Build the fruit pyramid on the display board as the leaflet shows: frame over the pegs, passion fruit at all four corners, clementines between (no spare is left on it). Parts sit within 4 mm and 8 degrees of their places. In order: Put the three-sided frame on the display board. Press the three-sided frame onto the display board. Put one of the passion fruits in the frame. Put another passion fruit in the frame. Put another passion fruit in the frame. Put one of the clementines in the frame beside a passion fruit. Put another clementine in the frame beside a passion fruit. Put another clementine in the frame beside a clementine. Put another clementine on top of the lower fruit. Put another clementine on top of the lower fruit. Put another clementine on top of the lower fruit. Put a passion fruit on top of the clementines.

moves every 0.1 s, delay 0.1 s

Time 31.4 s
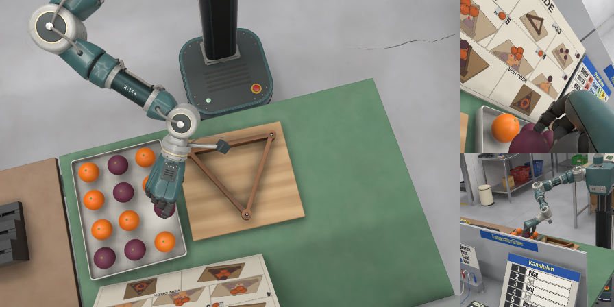C576 R463750279477590463487460409026t516519624i516574625m506545562r490542556l478542551e410696362

R543493515500481500500e502498498
R544497515500480500500e504500497
R545498515500479500500e504500497
R543500514500479500500e505501497
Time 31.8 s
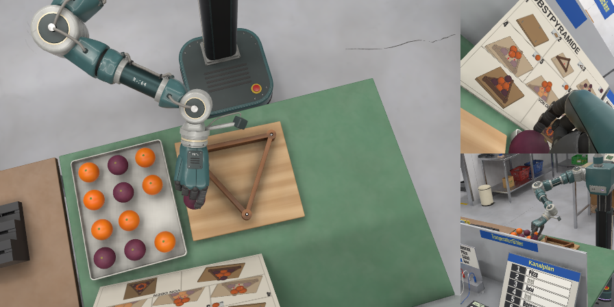C576 R482748284488590459513460409026t516519624i516574625m506545562r490542556l478542551e411695361

R540501513500480500500e505501497
R540503513500483499500e511503494
R541506513500487499500e515505492
R535511511500492500500
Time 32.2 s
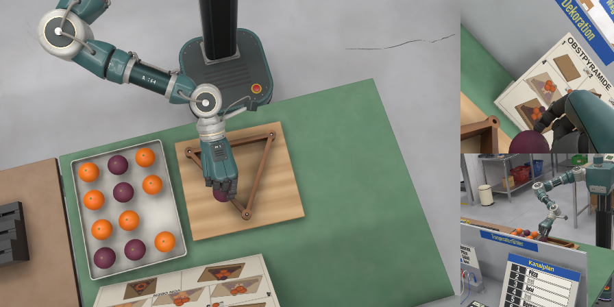C576 R499750289499590457534460415026t516519624i516574625m506545562r490542556l478542551e416696358

R525513508
R512509505
R504503503
hold
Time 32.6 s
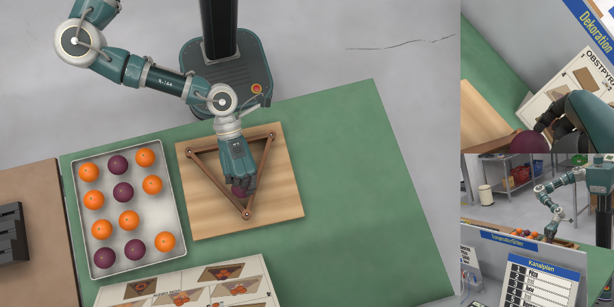C576 R505753290499590457537460416026t516519624i516574625m506545562r490542556l478542551e420699357

hold
R501499501
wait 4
R501505502
R501512503
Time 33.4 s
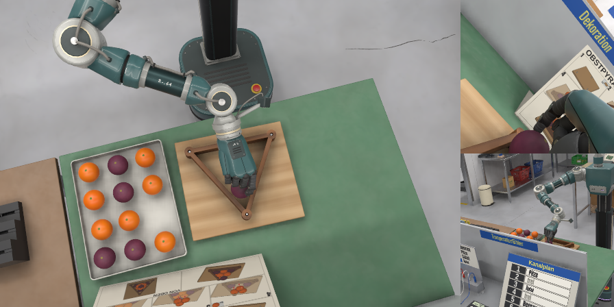C576 R505754290499590457537460416026t516519624i516574625m506545562r490542556l478542551e420700357

R502518504
R502518503
R502516503
R501510501
